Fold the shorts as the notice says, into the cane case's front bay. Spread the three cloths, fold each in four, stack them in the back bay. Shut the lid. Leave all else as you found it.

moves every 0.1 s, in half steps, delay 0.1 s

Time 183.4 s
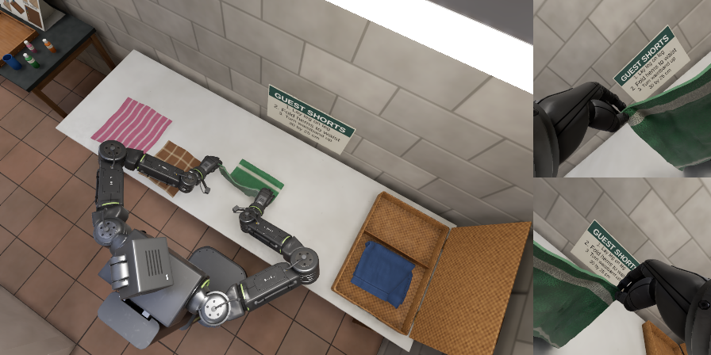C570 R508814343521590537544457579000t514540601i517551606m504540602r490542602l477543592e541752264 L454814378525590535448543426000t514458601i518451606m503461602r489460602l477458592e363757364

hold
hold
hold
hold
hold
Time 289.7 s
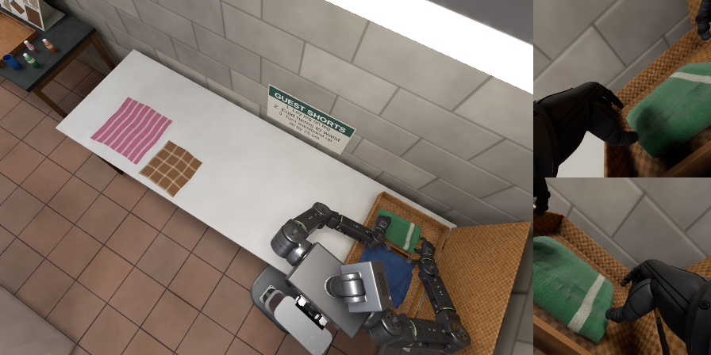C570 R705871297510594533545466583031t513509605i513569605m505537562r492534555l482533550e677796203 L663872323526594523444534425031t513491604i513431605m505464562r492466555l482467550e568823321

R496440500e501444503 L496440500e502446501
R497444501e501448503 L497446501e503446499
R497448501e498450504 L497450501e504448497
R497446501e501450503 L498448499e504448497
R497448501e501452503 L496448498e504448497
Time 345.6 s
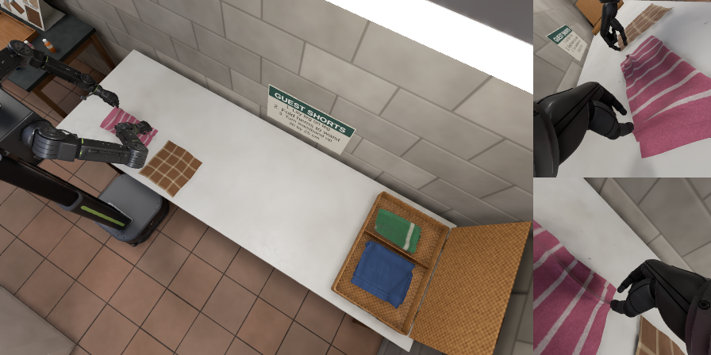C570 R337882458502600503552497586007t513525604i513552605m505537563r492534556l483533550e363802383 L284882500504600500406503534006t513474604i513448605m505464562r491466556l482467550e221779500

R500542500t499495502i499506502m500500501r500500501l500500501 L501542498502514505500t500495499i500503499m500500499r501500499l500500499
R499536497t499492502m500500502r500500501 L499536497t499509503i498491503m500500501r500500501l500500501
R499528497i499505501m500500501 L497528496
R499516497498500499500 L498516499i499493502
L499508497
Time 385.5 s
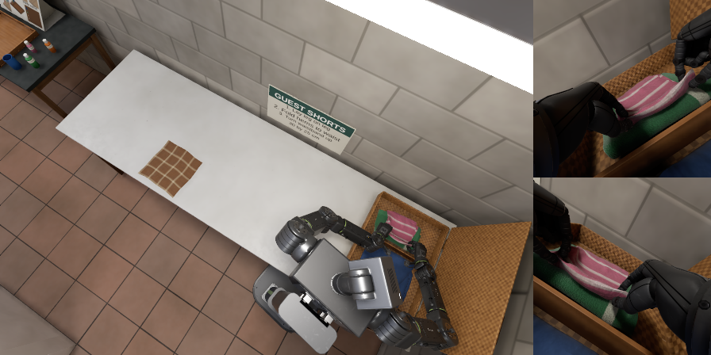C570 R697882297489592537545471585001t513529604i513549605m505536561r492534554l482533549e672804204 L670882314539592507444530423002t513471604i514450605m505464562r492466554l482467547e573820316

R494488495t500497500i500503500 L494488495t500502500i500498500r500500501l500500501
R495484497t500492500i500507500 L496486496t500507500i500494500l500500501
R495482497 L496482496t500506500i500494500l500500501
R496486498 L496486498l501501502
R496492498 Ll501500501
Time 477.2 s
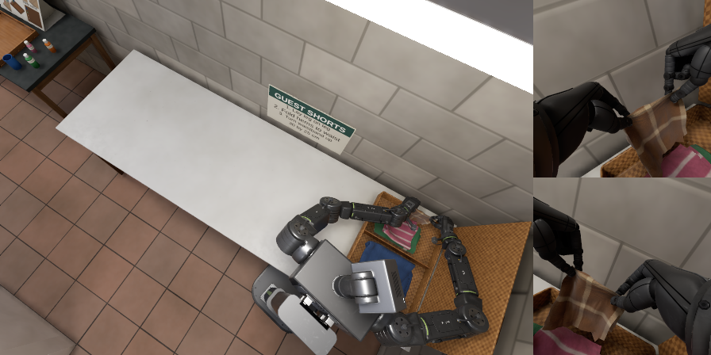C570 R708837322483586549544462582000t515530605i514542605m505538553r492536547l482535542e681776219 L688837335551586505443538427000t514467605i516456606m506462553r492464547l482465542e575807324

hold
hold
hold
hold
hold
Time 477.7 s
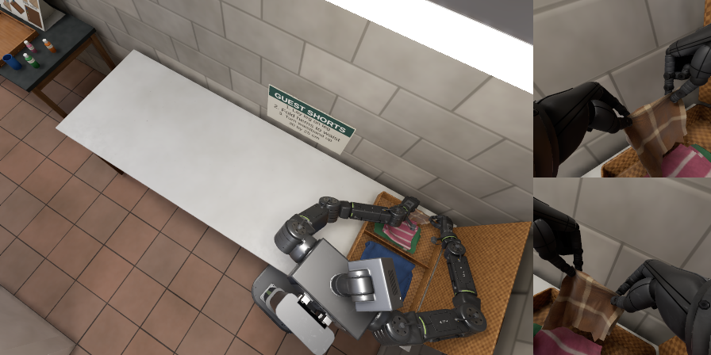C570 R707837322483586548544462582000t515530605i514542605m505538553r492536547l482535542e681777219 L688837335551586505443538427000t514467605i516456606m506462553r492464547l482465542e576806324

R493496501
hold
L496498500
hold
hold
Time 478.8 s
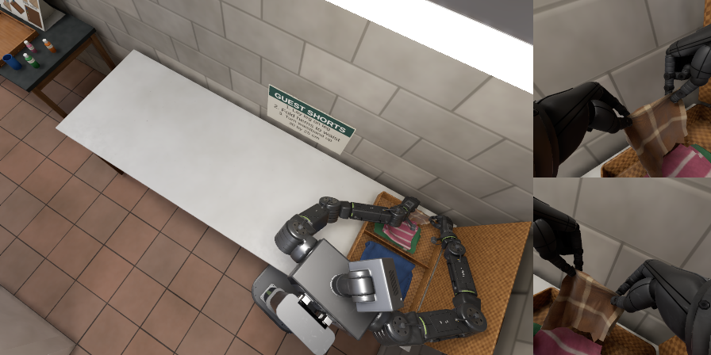C570 R707837322483586548544462582000t515530605i514542605m505538553r492536547l482535542e681777219 L687837335551586505443538427000t514467605i516456606m506462553r492464547l482465542e576807324

R498548499e500554504 L497548501e503550499
R496540498e501546503 L497542501e503542499
R496522498 Le504526500
hold
hold
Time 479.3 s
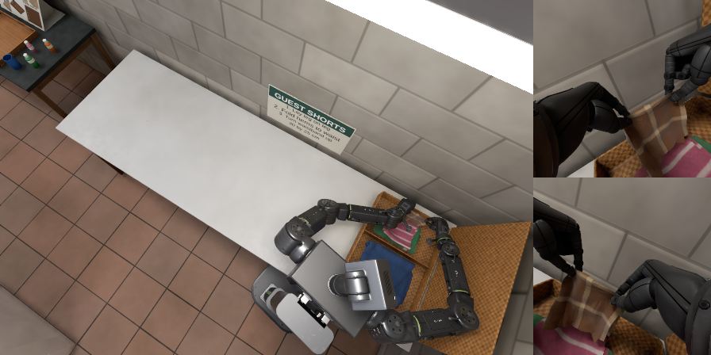C570 R707846322483586548544462582000t515530605i514542605m505538553r492536547l482535542e681786219 L688847335551586505443537427000t514467605i516456606m506462553r492464547l482465542e576816324

hold
hold
hold
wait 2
R503500508501500498500 L502500505501500498500
R510502516503500499500 L509504513e514484503
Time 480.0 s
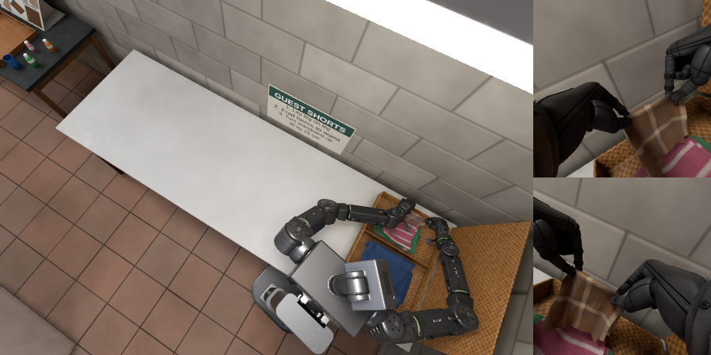C570 R707847322483586548544462582000t515530605i514542605m505538553r492536547l482535542e681787219 L688847335551586505443538427000t514467605i516456606m506462553r492464547l482465542e576817324

R517506524504498497500 L516508521504500497500e522474504
R522510527506498496500 L520510528504500496500e527468504
R522514529 L518514527506500496500e529468501
R519518525506500496500 L516518526506498496500e529470496
R515522523506500496500 L513520522504498496500e529472492
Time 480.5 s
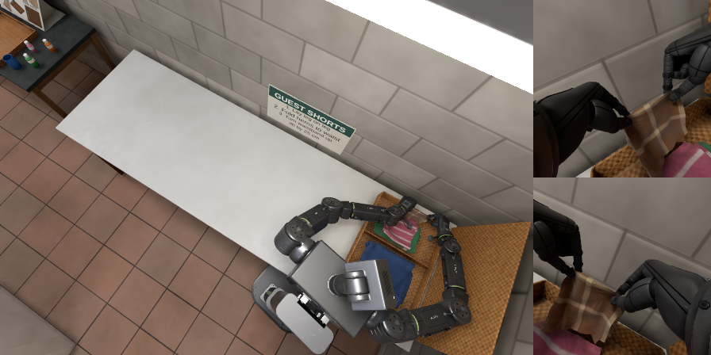C570 R711848327484585551542459581000t515530605i514542605m505538553r492536547l482535542e679792225 L691849340552585507444540428000t514467605i516456606m506462553r492464547l482465542e579812325

R513526520506500496500 L512524521504500496500e529476486
R509530518506500496500 L508530520505500494500e531480478
R506536514506500496500 L507534517e533484470
R501530507 L500530509504500497500e524490474
R496522498 L495520497e514494485
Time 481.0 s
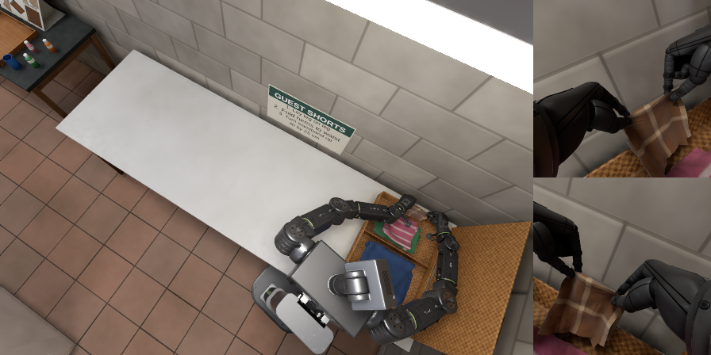C570 R715855332485583554541455580000t515530605i514542605m505538553r492536547l482535542e674801233 L695855345555583510446545429000t514467605i516456606m506462553r492464547l482465542e585807322

R487512482498502499500 L486510484500500500500
R478504471 L477504471499500502500
R472502462497502501500 L472502462496500503500
R470502458496500503500 L470502458496500503500
R471504459496500503500 L472506462496500503500
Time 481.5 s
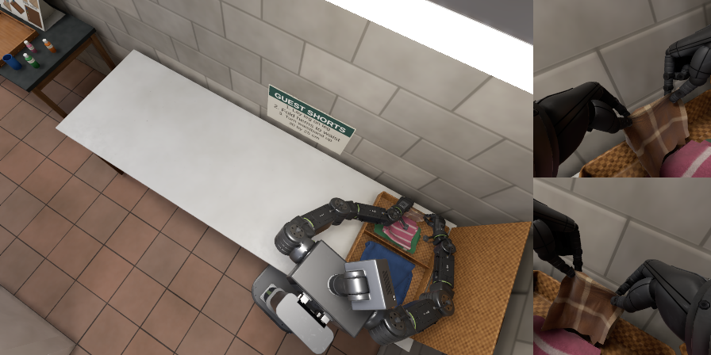C570 R713858329486583554541455579000t515530605i514542605m505538553r492536547l482535542e673803229 L693858341555583510446545429000t514467605i516456606m506462553r492464547l482465542e584809323

R474508462495500502500 L473508464496500503500
R477510466 L476510468496500503500
R478512469496498503500 L476510468496500503500
R480508472496498503500 L480508472496500503500
R486506479 L484508479
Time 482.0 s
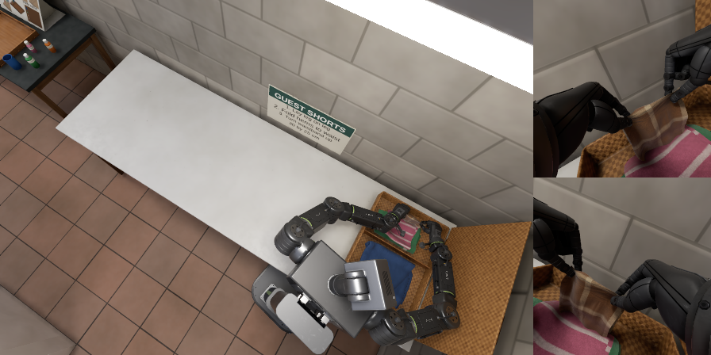C570 R708860321485584552542458580000t515530605i514542605m505538553r492536547l482535542e675802219 L688860333553584508445542428000t514467605i516456606m506462553r492464547l482465542e579813325

R490502488
hold
hold
hold
L496498500
hold
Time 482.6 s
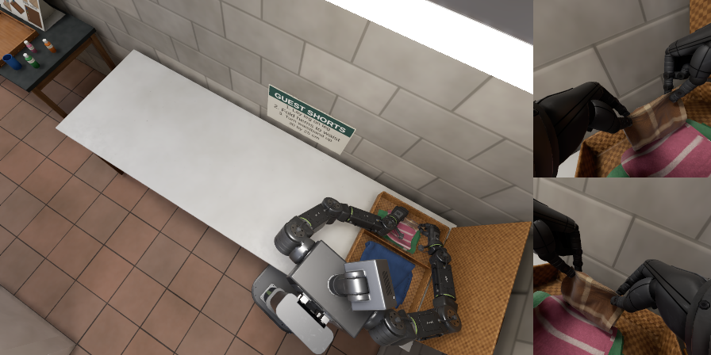C570 R706862318484585551542459581000t515530605i514542605m505538553r492536547l482535542e675802216 L686862330552585507444541427000t514467605i516456606m506462553r492464547l482465542e578814325

hold
R493502492 L492502494498500499500
R489508486497500501500 L489508486497500501500e500500500
R482514478 L484514479
R479518474497500501500 L480518472496500503500
R478522471496500503500 L478522471
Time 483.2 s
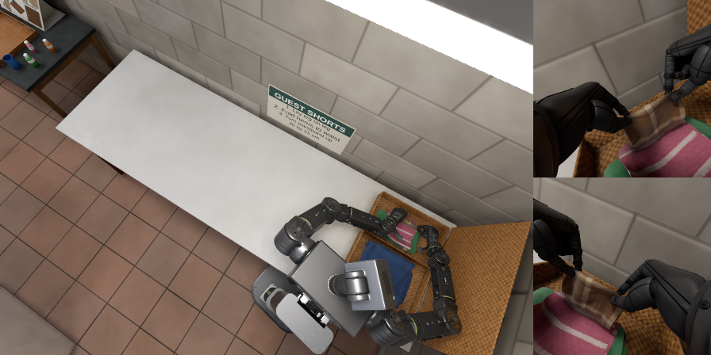C570 R704863315484585550542460582000t515530605i514542605m505538553r492536547l482535542e675802215 L684863328552585507444540427000t514467605i516456606m506462553r492464547l482465542e577814325

R481524471496500503500 L478524471496500503500
R480526472496500503500 L480526472496500503500
R479528474495500502500 L482528473496500503500
R481528475 L481530475496500503500
R482530473 L481530475496500503500
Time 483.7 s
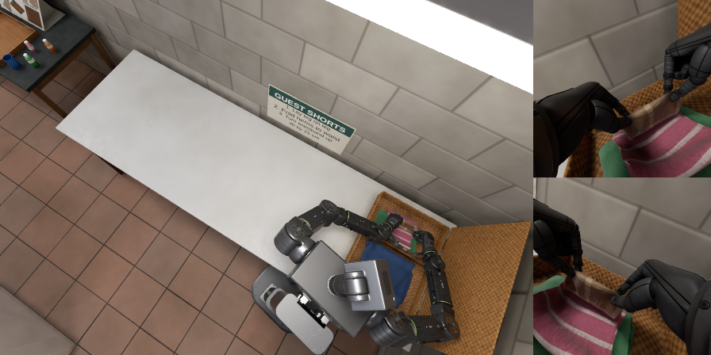C570 R701869309482586547543463583000t515530605i514542605m505538553r492536547l482535542e674804210 L681869322550586504444537426000t514467605i516456606m506462553r492464547l482465542e575818323

R483530476497500501500 L481530475496500503500
R483532476496500503500 L483532476496500503500
R484532479495500502500 L484532479
R484532479495500502500 L484534479496500503500e500508487
R486534479 L485534481496500503500e502506487
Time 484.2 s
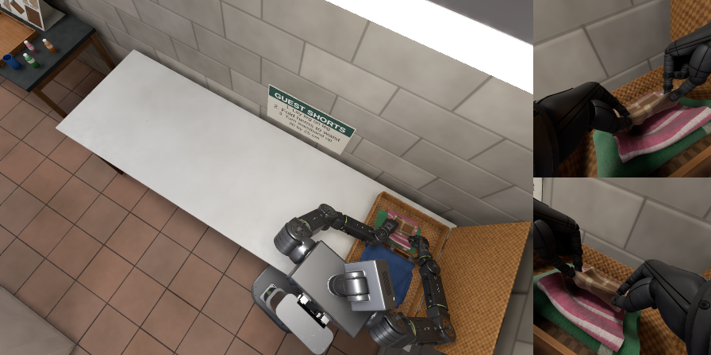C570 R697877304481587545543466584000t515530605i514542605m505538553r492536547l482535542e672807207 L677877317549587502443534425000t514467605i516456606m506462553r492464547l482465542e574821319

R485534481496500503500 L485532481496502503500e501506485
R487528485 L487526485e501508485
R490520488497500501500 L490520488497500501500
L492512494
hold
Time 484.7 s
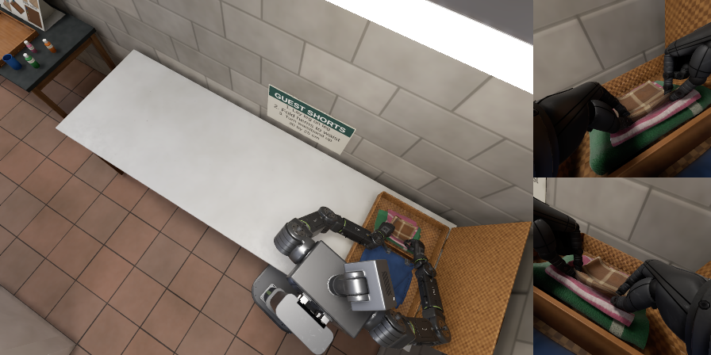C570 R695883301480588543544469584000t515530605i514542605m505538553r492536547l482535542e670811206 L675883313547588500442531425000t514467605i516456606m506462553r492464547l482465542e574823317

R498500499
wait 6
R496492498 L496494498
R496488496 L496490496
R494486495t499512496i502490496m500500502r500500501l500500501 L494486495t500488496i499512495m500500502r500500501l500500501
R492488494t498507498i500498499m500500505r500499503l500499503 L492486494t499495498i498505498m500500505r500501505l501501504
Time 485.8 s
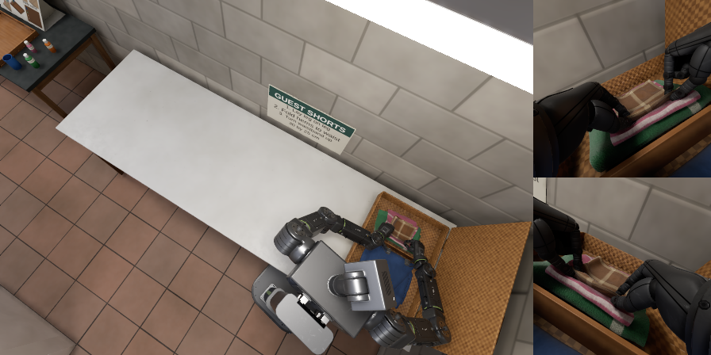C570 R695883300480588543544469584000t515530605i514542605m505538553r492536547l482535542e670810206 L675883313547588500442531424000t514467605i516456606m506462553r492464547l482465542e573824317

R493488492t497497499i498510500m500498507r500498507l501498506 L492488494t500506499i498493499m500501509r500503506l501503505
R493488492t497490500i497517500m500499507r500499505l500499504 L493488492t501513500i499485500m500501507r500502506l500502506
R496488496t498486500i498518499 L494490495t501515500i499483499
R496488498t499491500i499510500r500500502l500500501 L497488496t500510500i499489499m500500502r500499503
R497480501499500502500t500497500i500502500m500500501l500500501 L497482501499500502500t500503500i500498500r500500501
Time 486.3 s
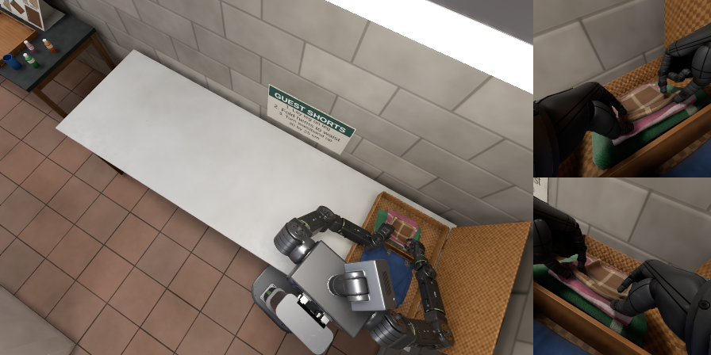C570 R694881299480588543544469584012t512522605i513557605m505536561r492534553l482533548e671809203 L674881311547588500442531424012t513478605i513443605m506463561r492467554l482468549e572824318

R499472502496500503500r500500502l500500501 L498472504496500503500r500500501
R499458506494500504500l500500501 L502458505494500504500
R502448510491498504500r500500501 L504446509491500504500e505478530
R504432513488498505500 L506434514490500506500e509468536
R509422518486500506500l501500501 L508422520488500510500
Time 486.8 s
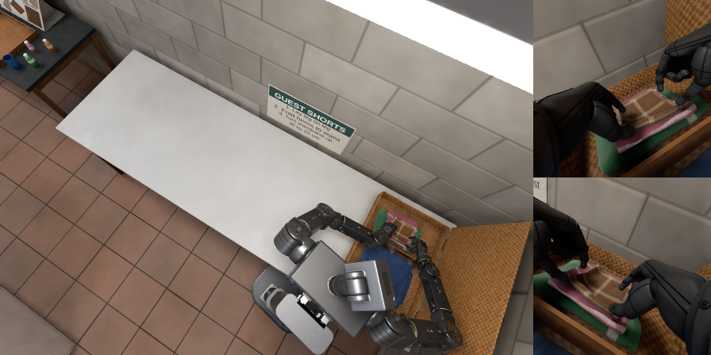C570 R694874300478589540544472585016t512519605i513559605m505536562r492534555l482533549e675801204 L674874312545589497442527423016t513481605i513441605m506463563r492466555l482467550e572822321

R512414521485500508500 L510414521486502511500
R513412522483500507500 L511412523486502511500
R515416523483500507500 L512416526487500509500
R515422523484500505500 L513424524487500509500
R513438520487500504500 L511440519489500508500e520462519
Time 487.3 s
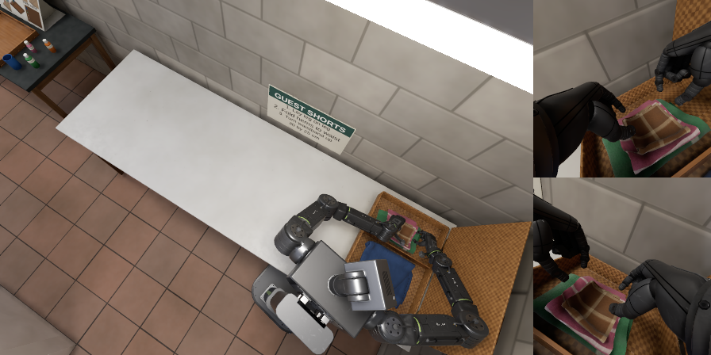C570 R697857304473591531545484588016t512519605i513559605m505536562r492534555l482533550e683776213 L677857317538592488440515422016t513481605i513441605m506463563r492466555l482467550e574814329

R509454513491500504500 L506456514493500505500
R504474506495500502500 L503474508496500503500
hold
hold
hold
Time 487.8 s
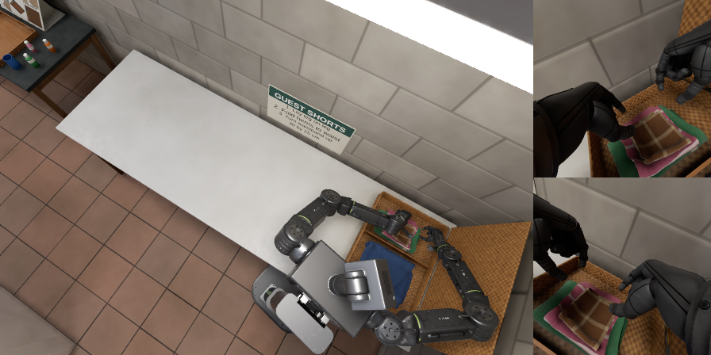C570 R699848307471592525546491588016t512519605i513559605m505536562r492534555l482533550e683764219 L679848319535592483439509421016t513481605i513441605m506463563r492466555l482467550e577808332

hold
hold
B499500500
B494500499
B484500496
B471500493
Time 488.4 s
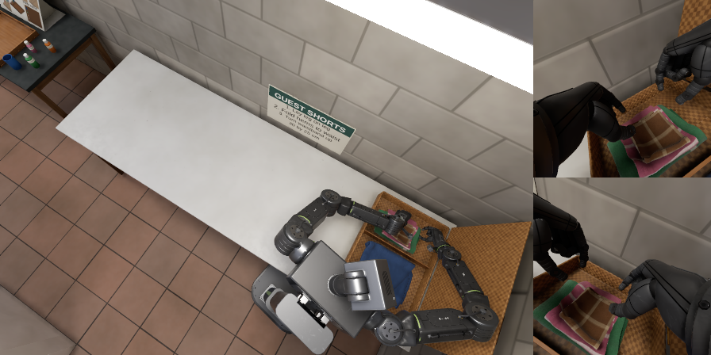C570 R699849306470592524546491588016t512519605i513559605m505536562r492534555l482533550e683764219 L678849318535592483439508421016t513481605i513441605m506463563r492466555l482467550e576808332

B459500491
B450500489
B442500486
B437500485
B434500485
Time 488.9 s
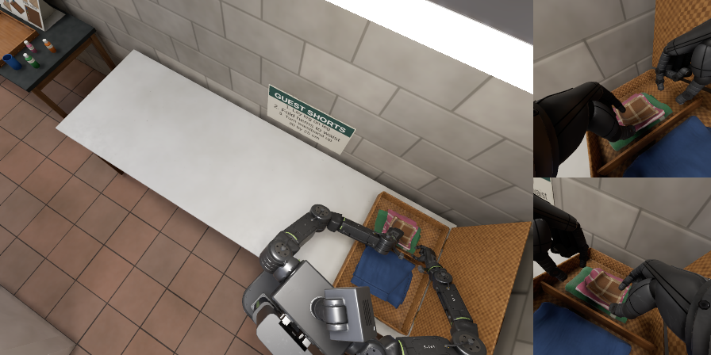C570 R684848281472592526550491586016t512519605i513559605m505536562r492534555l482533550e667764198 L664848295534592482436509424016t513481605i513441605m506463563r492466555l482467550e564808315

B433500485
B434500484
B437499485
B443499487
B452500489
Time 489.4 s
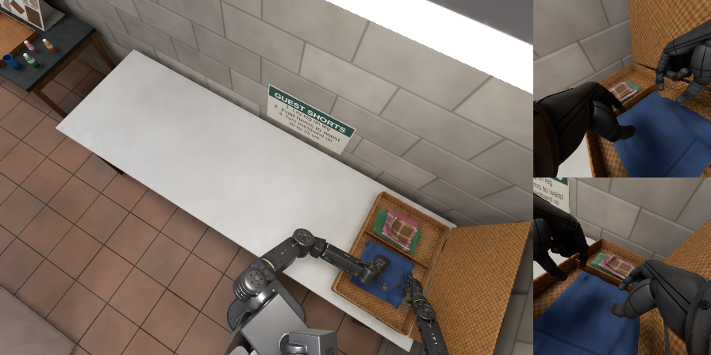C570 R662848249473592527554491584016t512519605i513559605m505536562r492534555l482533550e641764167 L643848264533592480432509427016t513481605i513441605m506463563r492466555l482467550e545808289

B462500491
B472500493
B484500496
hold
hold
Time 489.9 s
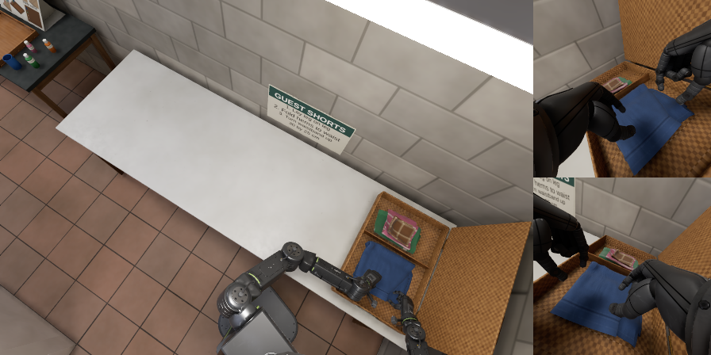C570 R652848235474592528556491582016t512519605i513559605m505536562r492534555l482533550e626765151 L633848250533592479430509429016t513481605i513441605m506463563r492466555l482467550e534808276

hold
hold
hold
hold
hold
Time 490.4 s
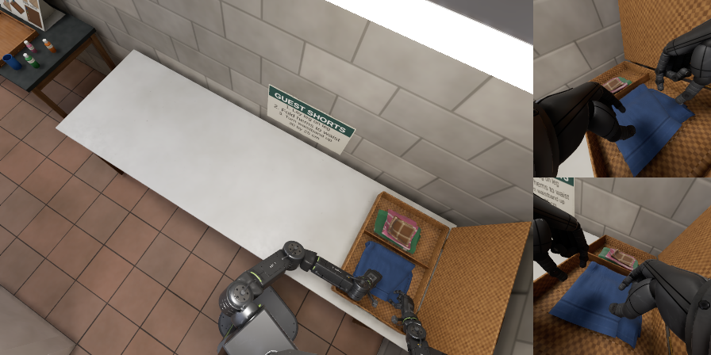C570 R652848236474592528556491582016t512519605i513559605m505536562r492534555l482533550e626764151 L634848250532592479430509429016t513481605i513441605m506463563r492466555l482467550e534808276

hold
hold
R497498501
hold
hold
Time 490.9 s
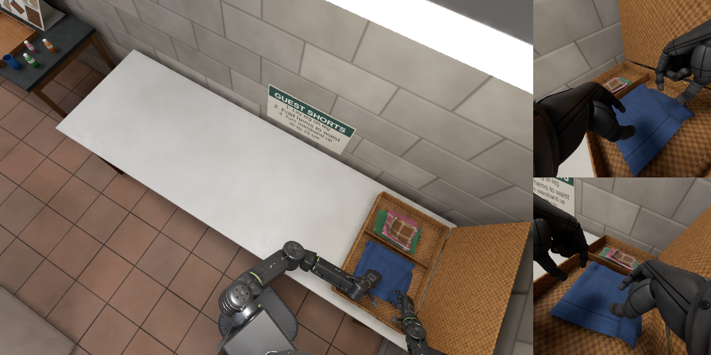C570 R652848236474592528556491582016t512519605i513559605m505536562r492534555l482533550e626764151 L634848251532592479430509429016t513481605i513441605m506463563r492466555l482467550e534808276

Ri500501501
Rt500494501i500508502m500501507r500499503l500499501
Rt500484501i501515501m499507525r500499518l501496509
Rt500475500i502523499m497531540r498519541l499506530
Rt501476497i502521497m497549533r497544543l496532539
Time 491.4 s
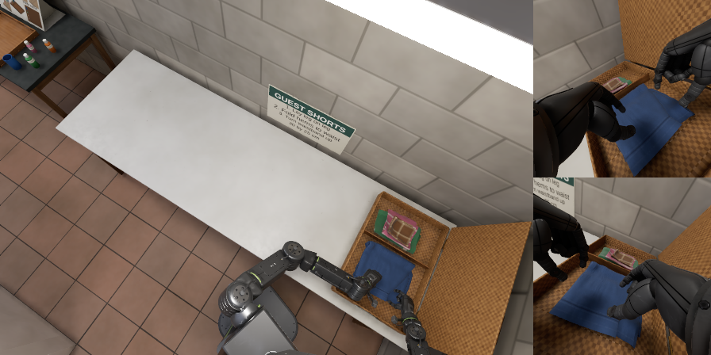C570 R652848236474592528556491582033t512509606i513571607m504539580r492532567l483530556e626764151 L634848251532592479430509429016t513481605i513441605m506463563r492466555l482467550e534808276

Ri502514497m499544517r497555526l492555525
Ri503506498r500535507l495545507
Ri503504499m501510500r501516498l499524496
Rt500499500r501507498l501508497
Rr500505499l500505497
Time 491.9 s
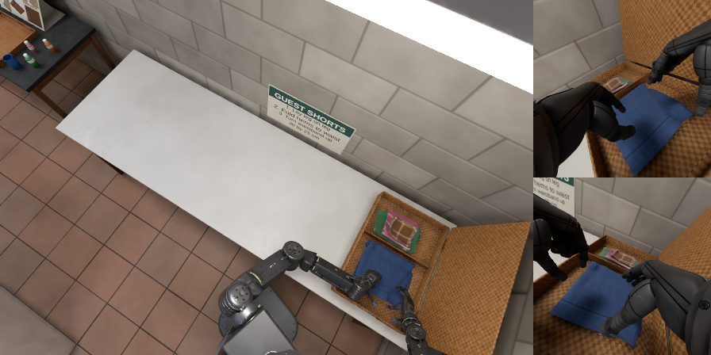C570 R652848236474592528556491582081t513490603i517587605m503588606r490586603l477584588e626764151 L634848250532592479430509429016t513481605i513441605m506463563r492466555l482467550e534808276

hold
hold
R494490490505504503500t500501500r500499500l500500501 L488496505501502498500t500501500i500499500
R492482480513508506500t500502501i500498501m500499500r500498500l500498501 L477496511504504497500t500502500i500497500
R487472467521512511500l500499501 L464494518504506496500t500503500
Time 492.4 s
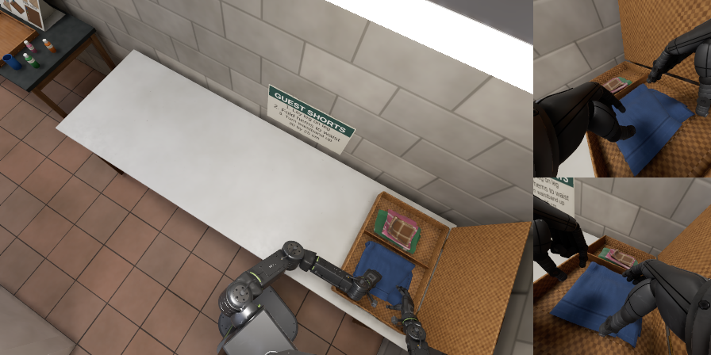C570 R652848235473592530557490581081t513490603i518589604m503589606r489590602l476588586e626764150 L633848251533592479430509429017t513481605i513440605m506463563r492466555l482467550e534808276

R487466460527514513500t500502501m500498500r500498500l500499500 L458494522505508494500
R488462452530516515500l500501499 L454492524505510494500t500504500i500497500
R489460450530518515500t500502501i500498501r500498500l500499500 L452494525507510495500t500502500i500498500
R493460447530518515500t500505502m500501500l500500501 L451494527507510495500t500504500i500496500
R494460445530518515500t500510502i500496501m500499500r500498500 L451496527508510493500t500502500i500498500e454498539
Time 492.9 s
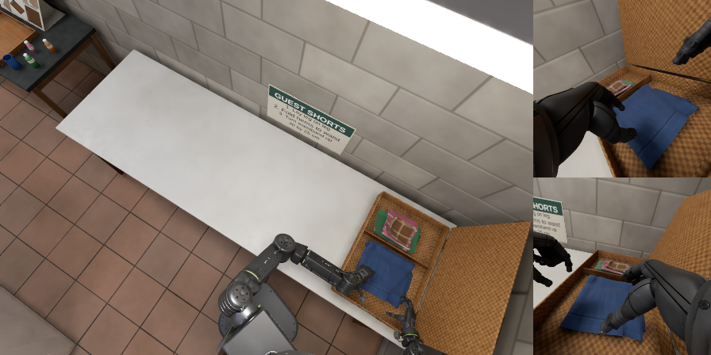C570 R650840226469581551568481571081t513492604i518586605m503588606r490586602l477585587e622771131 L625847256535592482426515434023t513485605i513436606m506463563r492466555l482467550e525810284

R495460444532518516500t500501500i500500499m500501500 L452498525508510493500t500505500i500496500
R494460441532518516500t500504501i500499500m500498500r500498500l500499501 L452498525508510493500t500502500i500498500
R496458436532518516500t500496499i500504499l500501499 L450500524508512493500t500505500i500495500
R498458432530518515500t500499499i500501499m500496500r500498500l500498501 L450500524508512493500t500502500i500498500
R502458429530518515500i500502499m500500499 L448500523509514491500t500505500i500495500
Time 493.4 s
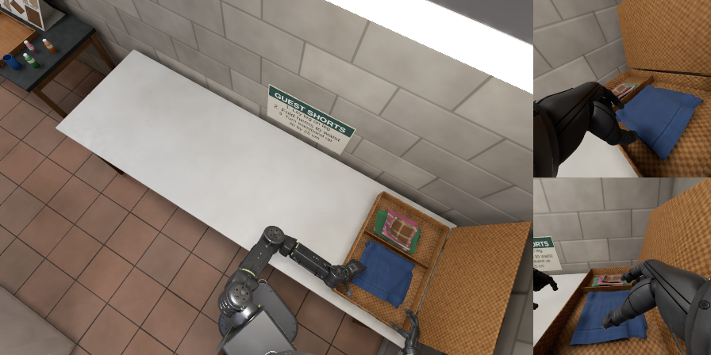C570 R649831214470563572579475556074t513497605i517582606m503586606r490584602l477584588e612779113 L615847262539591484422523442031t513490605i513431606m506463563r492466555l482467550e514810292

R504458428530518515500t500506501m500499500r500498500l500499501 L448500523509514491500t500502500i500498500
R509460428532518516500t499500500m500498500 L448500523509514491500t500505500i500495500
R510460431532518516500t500503500i500499500m500499500r500498500l499500500 L448500523509512491500t500503500i500497500e445490526
R514460436532518516500t500510500i500495501m500497500 L450500524509512491500t500505500i500496500
R517462439532518516500t500500499i500497500m500496500r500498500l500499501 L451500522509512491500i500497500
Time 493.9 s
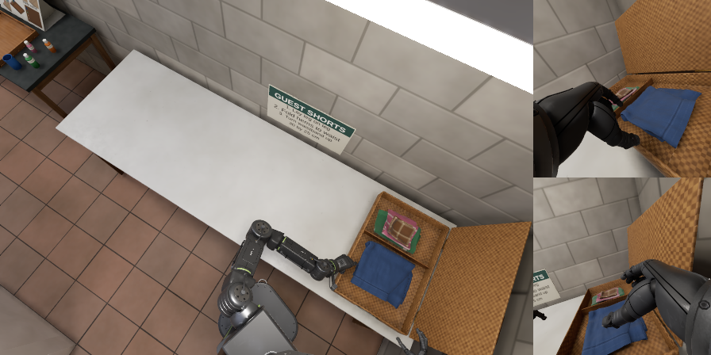C570 R651822199474541587588474538070t513500605i517582606m503584605r490581602l476582589e604773103 L604847267544589487419532452038t512495605i513426606m506463563r492466555l482467550e501810298

R521462444530518515500t500503500m500497500 L451502522509514491500t500504500i500496500
R523462445530518515500t500495499i500502499r500498500l501500500 L450504520509514491500t500503500i500497500
R527464446530518515500i500500499m500498500l500499500 L451506522509512491500t500504500i500496500
R529464447530518515500t500498500m500497500r500498500l500499500 L452508521511512492500t500504500i500497500
R532464449530518515500t500503500i500499500m500499500 L452510521511512492500i500497500
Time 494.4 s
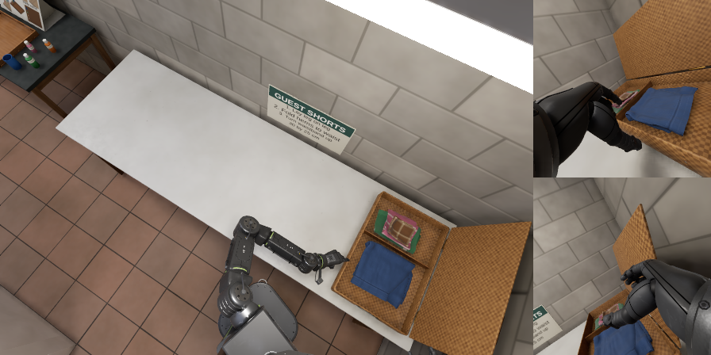C570 R657813187484517597595477520066t513501604i517579605m503580605r490579602l477580590e601767100 L594847272548587488417541462047t512502605i513420606m506463563r492466555l482467550e488808302

R533464452532518516500t500510501i500497501m500498500r500498500l500499501 L453512519509512491500t500503500i500497500
R536466455532518516500t500502500i500498500m500499500 L453512519508512493500t500503500i500497500
R538466459530518515500t500504500i500495500m500497500r500498500l500498501 L453512519508514493500t500503500i500497500
R540468464530518515500t500498500i500501500m499500500 L455512518509514491500t500502500
R545468469530518515500t500505500i500499500m500498500r500498500l500498501 L457514519509512491500t500503499i500497499e453494496
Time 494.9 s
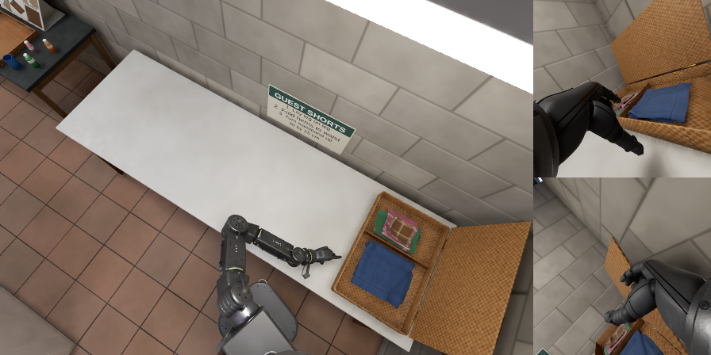C570 R666805177496493600599486503057t513506605i517575605m504577605r490576602l477578591e600765099 L585850276552585489416548473055t512507604i513415605m506463563r492466555l482467550e476807303

R546470474530518515500t500498500i500498500m500498500 L458514517509512491500
R551470478530520515500t500502500i500498500m500499500r500497500l500497501 L458512517508512493500
R554472482530520515500t500511499i500494500m500496500 L461514516508512493500t500502500i500499500
R555474487530518515500t500498500i500501500m500499500 L461514516508510493500t501500500i500501500
R547478492525516512500t500504500i500496500m500497500 L467512513506508492500t500501500i500499500
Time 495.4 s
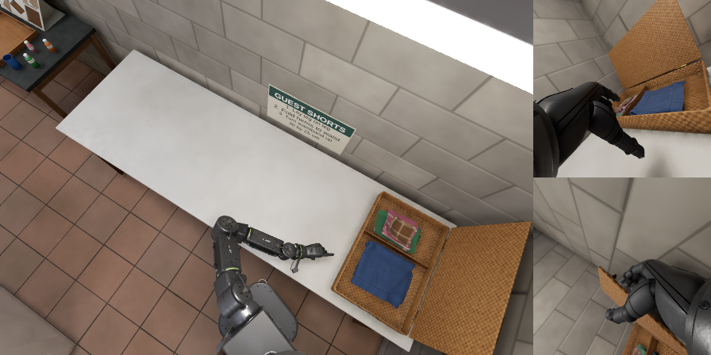C570 R678798171512471595599499487048t513512605i517572606m503574605r490573602l477575592e601768100 L576853280556582490418555484060t512510603i513412604m506463563r492466555l482467550e465806302

R537484494520512510500t500494500i501500500 L475508510505506494500
R520490496i500499500 L486504506t500501500
hold
hold
hold
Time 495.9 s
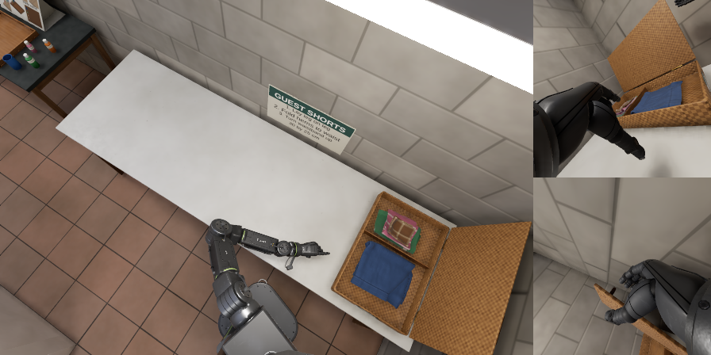C570 R684795170519462590598506481053t513507605i517572606m503572605r490573602l477574592e603771101 L573854281559580490419558489060t513511603i513412604m506463563r492466555l482467550e459808299

hold
R502498510t500502500m500499500r500499500l500499500
R508498520t500507500i500497500m500498500r500497500l500497500
R517498533t500501500i500500499m500499500l500498500
R522498540t500508499i500495499m500497499r500496500l500497500 L498500499
R527498545t500501500i500498500m500498500r500498500l500499500
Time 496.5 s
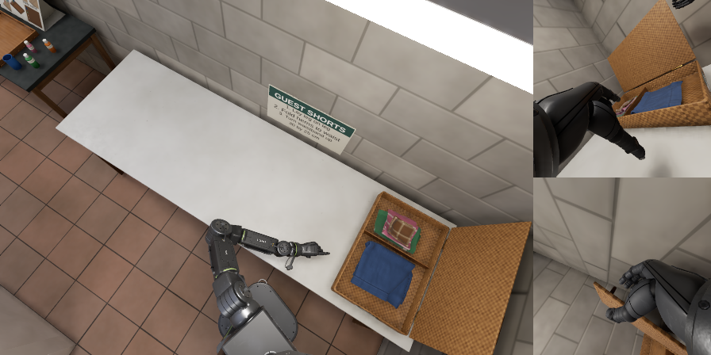C570 R687795174519462590598506481048t513510605i517570605m503571605r490570602l477572592e604773103 L573854281559580490419558489060t513511603i513412604m506463563r492466555l482467550e459808299

R527498545t500504500i500497501r500494500l500495500
R527498545t501513498i500492500m500495500l500495500
R523498543t500504500i500495500l500497500
R519498538i500496500m500495500r500497500l500497500
R513496529t499498500m500500501
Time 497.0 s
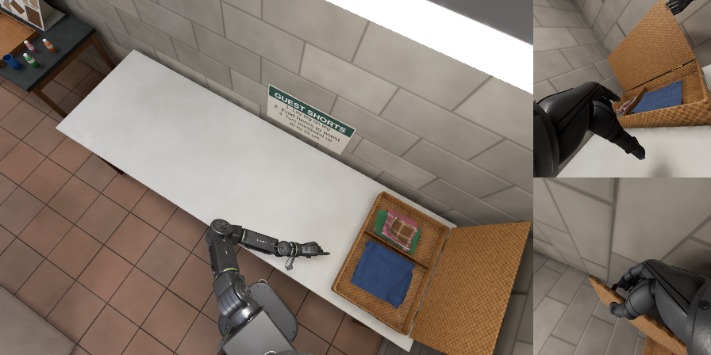C570 R693795183519462590598505481031t513520604i517562605m503565605r490564602l477566592e608781108 L573854281559580490419558489060t513511603i513412604m506463563r492466555l482467550e459808299

R505498516t500505499i500497499m500499500
Rt499500500i500499500
Rt500498501m500497500
Rt500500501i500498500r500497500l500498500
Rm500495500r500496500l500496500
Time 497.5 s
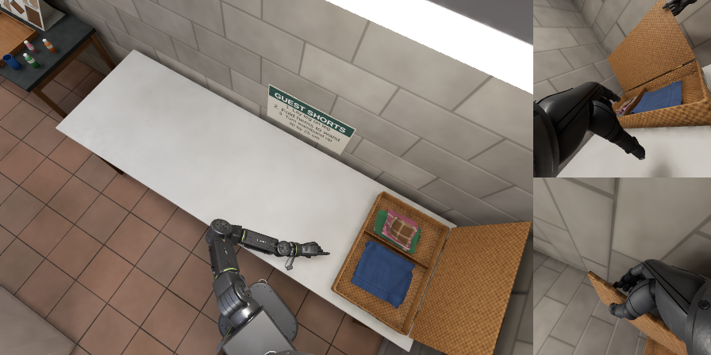C570 R695795186519462590598506481031t512518605i517561605m503562605r490562602l477564592e609783111 L573854281559580490419558489060t513511603i513412604m506463563r492466555l482467550e459808299

Rt500507499i500496500m500498500
Rt500501500i500499500m500498500l500499500
Rt500505499i500498500m500498500r500496500l500496500
Rt501513496i500494498m500495498
Rt500501500i500497500m500496500
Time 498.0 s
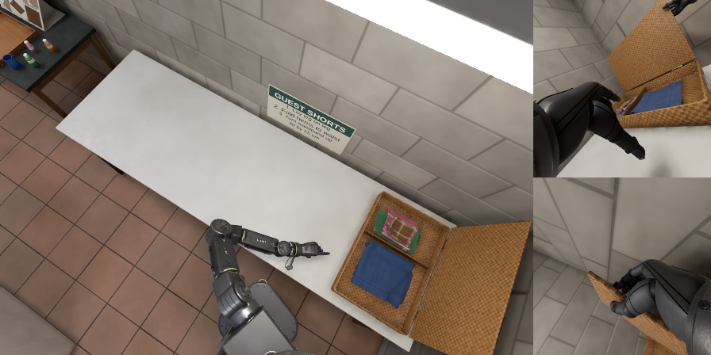C570 R695795186519462590598506481021t513524604i517557605m503558605r490557602l476559592e609783111 L573854281559580490419558489060t513511603i513412604m506463563r492466555l482467550e459808299

Rt500506498i500496499m500498499
R498498499t501513495i500494498m500497499r499497500l500497500
Rt502519493i500491497m500495498r499500500l501500500
Rt501512496i500495499m500497499r500496500l500496500
Rt502517493i500494498m500497499
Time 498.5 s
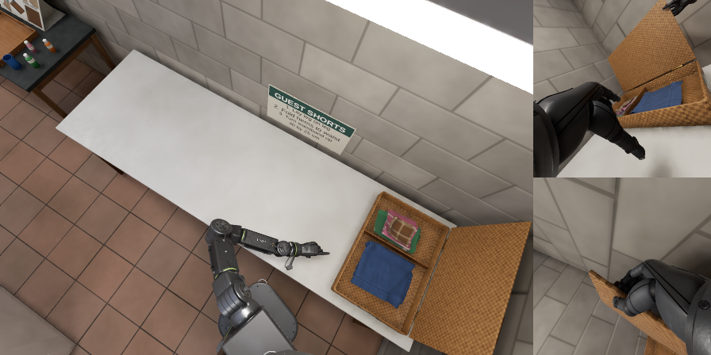C570 R694795187519462590598506481007t513532602i517550603m503552603r489554602l477556592e609783111 L572854281559580490419558489060t513511603i513412604m506463563r492466555l482467550e459808299

Rt503518492i500492497
Rm500497500r500498500l500498500
Rt502516494i499493498r500498500
Rt501514494m500499500
Rt501511496i500495499
Rt501508497i500497499m500501500
Rt501506498i500499500m500501501
Rt501504499m500502501
Rt500503500i500500501
R495496502t500503499i500501500
R488496505499500497500t500504499i500499500m500499500r500499500l500498500
